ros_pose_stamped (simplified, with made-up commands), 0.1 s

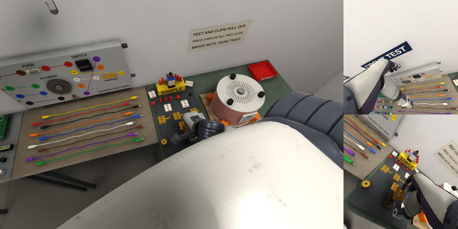R 306 -259 878, 0 0 -100, 95 -31 0, 23, tips 17 20 107, 17 72 108, 6 45 63, -10 42 56, -22 42 51. L 623 -36 1322, 0 0 -100, -100 0 0, 96, tips 15 12 123, 21 -106 124, 4 -106 125, -13 -107 122, -28 -104 102. Base. Head -34 60. Camera 104 -38 1521, 41 -28 -87, -56 -83 0
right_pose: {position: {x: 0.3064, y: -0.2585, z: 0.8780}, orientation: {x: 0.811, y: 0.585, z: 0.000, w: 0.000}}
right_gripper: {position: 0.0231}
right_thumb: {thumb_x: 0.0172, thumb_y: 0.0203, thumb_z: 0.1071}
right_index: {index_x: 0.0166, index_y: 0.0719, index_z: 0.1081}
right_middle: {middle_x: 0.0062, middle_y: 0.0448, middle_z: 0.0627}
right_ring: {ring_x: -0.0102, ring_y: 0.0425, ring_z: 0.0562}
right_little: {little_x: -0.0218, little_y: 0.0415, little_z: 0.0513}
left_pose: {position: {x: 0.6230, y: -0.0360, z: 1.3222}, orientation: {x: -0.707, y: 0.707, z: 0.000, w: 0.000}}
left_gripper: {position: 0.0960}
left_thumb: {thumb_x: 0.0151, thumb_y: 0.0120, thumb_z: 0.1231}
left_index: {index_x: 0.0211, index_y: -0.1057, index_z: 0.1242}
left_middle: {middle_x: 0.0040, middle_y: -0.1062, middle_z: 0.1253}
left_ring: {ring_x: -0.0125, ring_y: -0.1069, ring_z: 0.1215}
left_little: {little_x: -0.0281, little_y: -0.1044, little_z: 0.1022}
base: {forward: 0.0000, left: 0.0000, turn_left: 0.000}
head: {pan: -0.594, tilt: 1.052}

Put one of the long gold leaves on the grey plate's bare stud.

right_pose: {position: {x: 0.2994, y: -0.2641, z: 0.8743}, orientation: {x: 0.811, y: 0.585, z: -0.001, w: 0.001}}
right_gripper: {position: 0.0078}
right_thumb: {thumb_x: 0.0173, thumb_y: 0.0353, thumb_z: 0.1020}
right_index: {index_x: 0.0189, index_y: 0.0569, index_z: 0.1020}
right_middle: {middle_x: 0.0062, middle_y: 0.0448, middle_z: 0.0626}
right_ring: {ring_x: -0.0104, ring_y: 0.0426, ring_z: 0.0561}
right_little: {little_x: -0.0212, little_y: 0.0408, little_z: 0.0515}
left_pose: {position: {x: 0.6238, y: -0.0352, z: 1.3216}, orientation: {x: -0.707, y: 0.707, z: 0.000, w: 0.000}}
base: {forward: 0.0000, left: 0.0001, turn_left: 0.000}
head: {pan: -0.596, tilt: 1.050}
